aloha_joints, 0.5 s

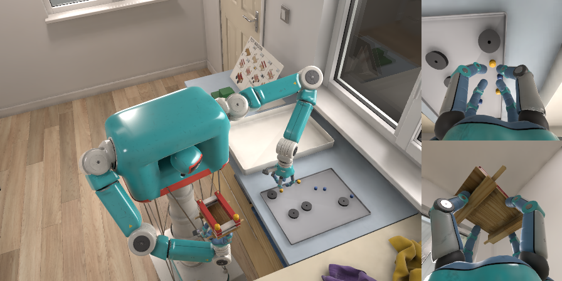R joints 43 1 -65 58 39 104 118, 383 0 303, -1 0 100, 100 0 1, 93, tips 0 -53 123, 39 0 123, 0 53 123, -41 0 124. L joints 53 100 -95 140 -120 53 -84, 221 403 66, 0 0 -100, -83 -56 -1, 27, tips 0 20 123, 20 0 123, 0 -20 123, -20 0 123. Torso joints 473. Base. Camera 919 -254 1203, -66 31 -68, 48 88 -6
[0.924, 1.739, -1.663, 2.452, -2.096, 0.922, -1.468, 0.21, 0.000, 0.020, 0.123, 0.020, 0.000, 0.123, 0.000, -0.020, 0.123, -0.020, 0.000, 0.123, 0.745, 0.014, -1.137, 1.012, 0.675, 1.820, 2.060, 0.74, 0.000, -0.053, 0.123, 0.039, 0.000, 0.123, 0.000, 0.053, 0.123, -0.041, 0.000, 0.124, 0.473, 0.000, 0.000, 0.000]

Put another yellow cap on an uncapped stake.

[0.892, 1.721, -1.675, 2.441, -2.146, 0.903, -1.442, 0.21, 0.000, 0.020, 0.123, 0.020, 0.000, 0.123, 0.000, -0.020, 0.123, -0.020, 0.000, 0.123, 0.745, 0.014, -1.137, 1.014, 0.675, 1.819, 2.059, 0.62, 0.000, -0.014, 0.115, -0.010, 0.006, 0.092, 0.000, -0.001, 0.102, 0.009, 0.006, 0.094, 0.473, 0.000, 0.000, 0.000]
